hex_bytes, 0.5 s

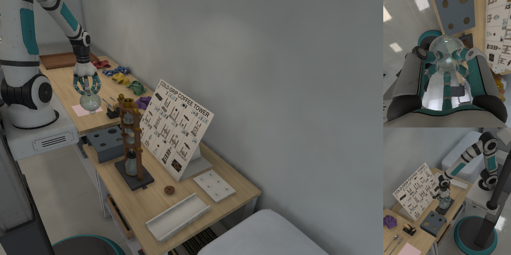R -475 560 1165, 0 100 1, 81 1 -59, 43, tips 0 -28 146, 28 -9 147, 17 25 146, -17 24 146, -28 -9 146. Base. Camera 1012, 3 54 84, 100 -6 0

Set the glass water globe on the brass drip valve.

7D2CB7452800800800D34800800800800800800800800800800800800800800800800800800
